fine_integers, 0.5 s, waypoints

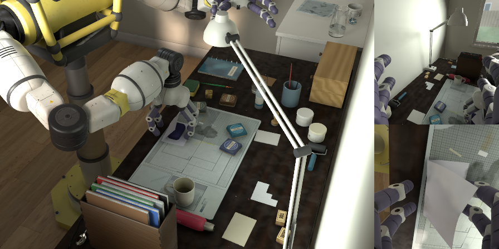R 537 49 774, 2 0 -100, 90 44 2, 104, tips 29 -65 234, 29 65 234, -29 65 235, -29 -65 235. L 663 350 1210, 61 -79 -7, -79 -61 3, 202, tips 29 117 235, 29 -117 234, -29 -117 234, -29 117 234. Camera 1443 -1003 1953, -48 60 -64, 79 61 -1
53733,4933,77371,16632,26507,187,10422,2916,-6466,23430,2948,6516,23448,-2948,6451,23458,-2948,-6463,23467,66311,34962,121004,17464,-8294,16078,20170,2948,11687,23452,2948,-11688,23448,-2948,-11689,23448,-2948,11689,23448

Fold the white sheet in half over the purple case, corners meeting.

56301,6010,82573,16548,26622,240,8303,2916,-5128,23410,2948,5103,23428,-2948,5004,23440,-2948,-5017,23449,66275,34992,121035,17461,-8288,16077,20170,2948,11687,23452,2948,-11692,23447,-2948,-11692,23447,-2948,11689,23448
